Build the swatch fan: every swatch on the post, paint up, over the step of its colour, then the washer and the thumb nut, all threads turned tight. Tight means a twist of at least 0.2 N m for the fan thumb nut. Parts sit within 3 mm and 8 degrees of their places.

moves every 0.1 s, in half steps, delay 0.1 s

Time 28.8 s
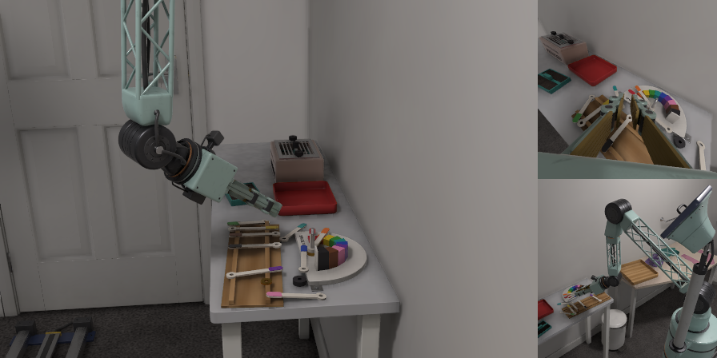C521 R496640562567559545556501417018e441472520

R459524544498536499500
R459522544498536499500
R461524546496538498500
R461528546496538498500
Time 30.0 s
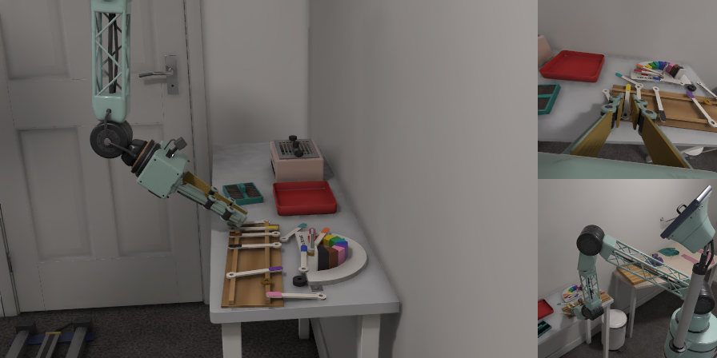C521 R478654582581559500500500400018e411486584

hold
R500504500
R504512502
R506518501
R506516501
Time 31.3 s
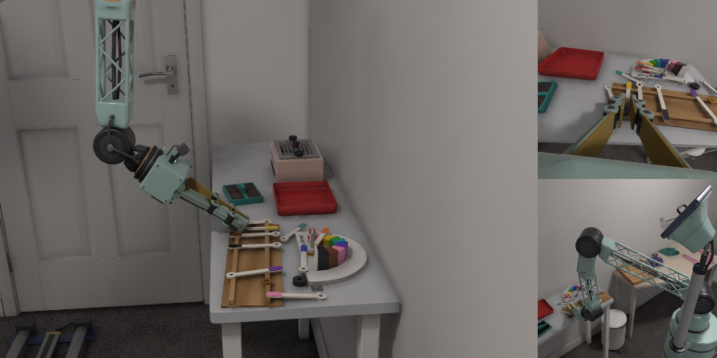C521 R479658582581559500500500400011e413490585

R500500500500500500497
hold
hold
R504490495500498500500
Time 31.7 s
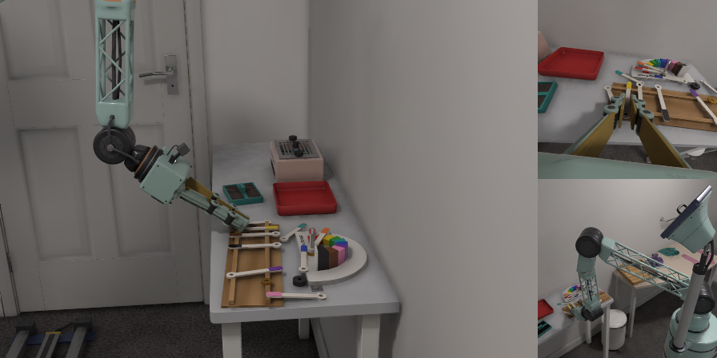C521 R479658582581559500500500400010e413490585

R511478490500492500500
R525464478501484498500
R539454469502476496500
R549454462502470494500
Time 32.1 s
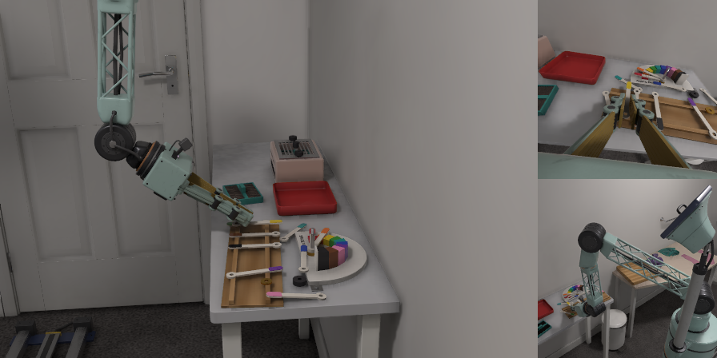C521 R483652579581558506508499400010e416486579

R554458460502466494500
R560464461504464495500
R560470461504464495500
R562476462504464495500
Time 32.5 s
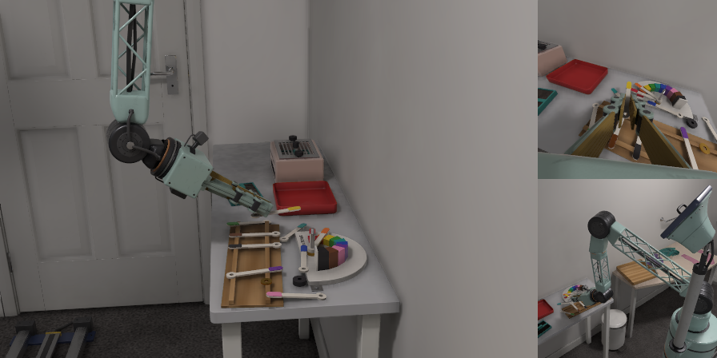C521 R493644572580555523528499404010e430479556

R565480460507464494500
R566482459507464494500
R566486459507462494500
R566490459506462496500
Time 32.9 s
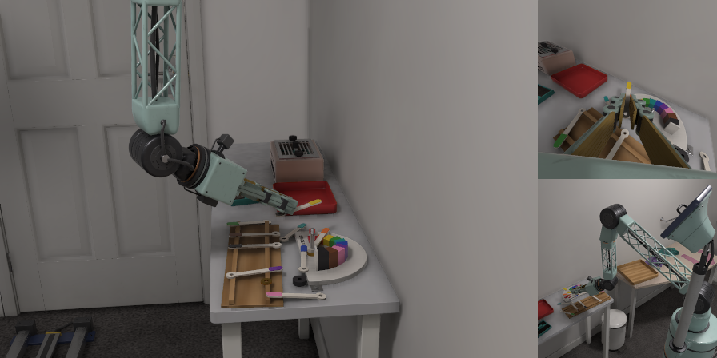C521 R507640564574552543550500413010e443478528

R563500455506462496500
R555508458504466495500
R540512467503474497500
R524512480503484499500
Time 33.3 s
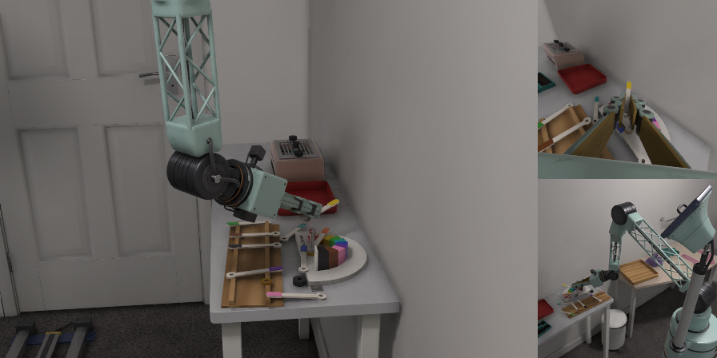C521 R521640555561548563572499430010e451482502

R511506490503492499500
hold
hold
hold
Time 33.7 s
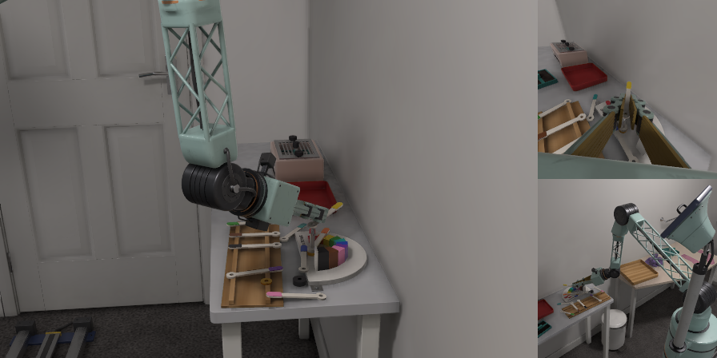C521 R523641553558547567576500435010e454485494

hold
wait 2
R500506500500498500500
R500510500
R501512498500498500500
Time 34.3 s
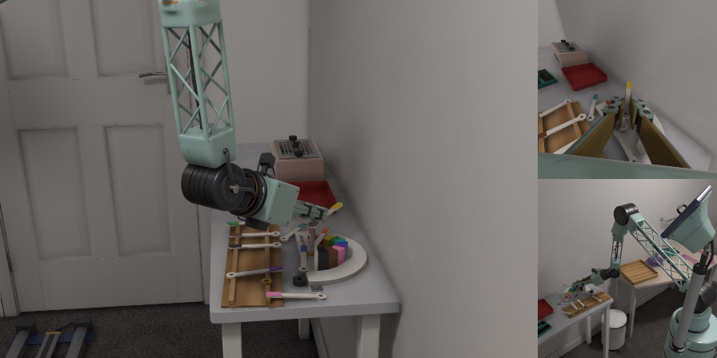C521 R523642553558547567576500435010e454486494

R498510499
R499512497
R497514497
R497516497
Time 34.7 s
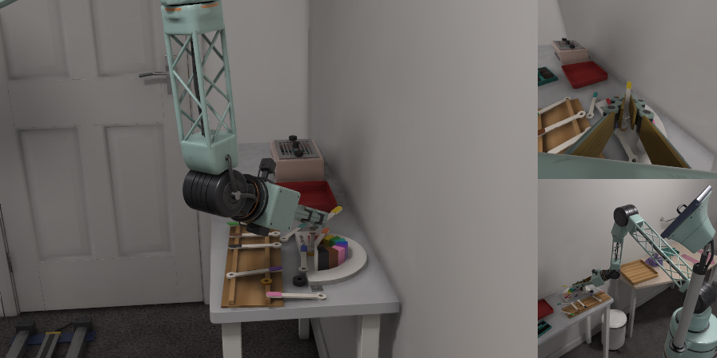C521 R523644553557547568576500435010e456488494

R496516498
hold
hold
hold
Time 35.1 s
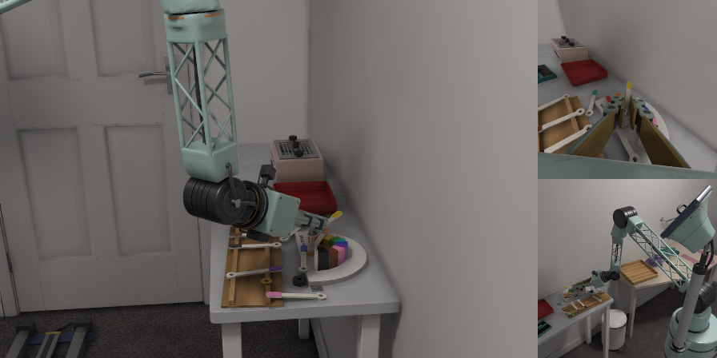C521 R523647553557546568576500435010e457491494

R501516503486500512500
R504528506477500518500
R503528503483500514500
R502528501
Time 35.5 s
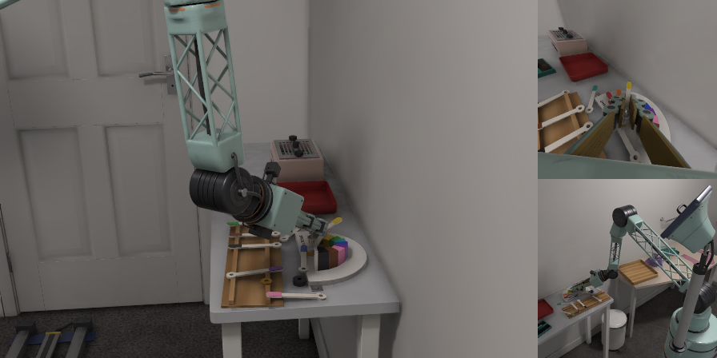C521 R523649553555553565577500436010e455488496

R500520500
R500508500498502499507
R500502500
hold
